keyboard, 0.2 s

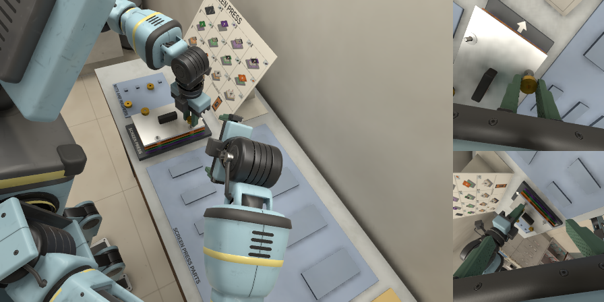R 36 530 364, -22 73 65, -20 62 -76, 110. L -37 685 558, 1 100 1, 75 0 -66, 23. Base. Camera 1631, 9 83 55, 99 -10 0

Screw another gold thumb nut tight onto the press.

L> f1 x6
